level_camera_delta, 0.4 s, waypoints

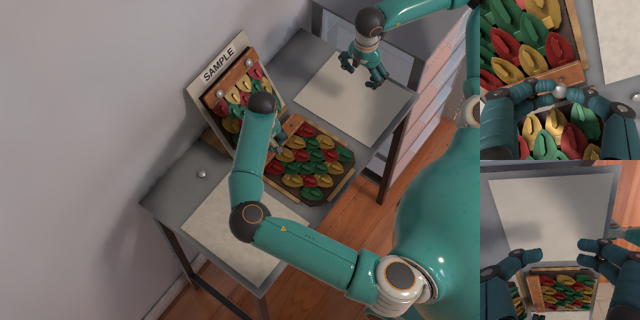R 205 1426 982, -1 100 1, 78 1 -63, 44, tips 0 -31 129, 12 30 131, -12 30 130. L -63 1484 805, -2 100 4, -89 0 -46, 13, tips 0 16 130, 12 -13 131, -12 -14 132. Base. Camera 1546, -8 88 46, 100 9 0

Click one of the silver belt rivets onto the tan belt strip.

R500500500500500500499t500501500i500500500m500500500 L502525499500500500487t500485489i500511494m500511494
